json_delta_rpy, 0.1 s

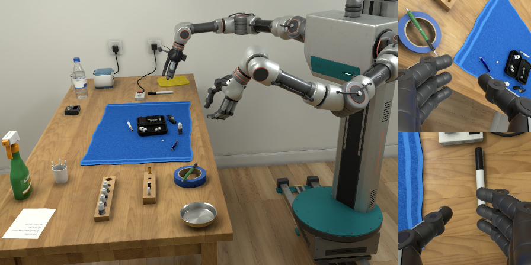R 510 -750 112, 34 -16 -93, -47 -88 -2, 30, tips 0 -25 145, 23 23 147, 0 23 147, -23 23 146. L 777 39 228, 43 -46 -78, -5 -87 49, 32, tips 0 26 145, 23 -24 147, 0 -24 147, -23 -23 146. Base. Camera 1557 1186 769, -49 -77 -41, -84 55 -3

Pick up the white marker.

{"base": {"forward": -7.5, "left": -12.7, "turn_left": 0.7}}
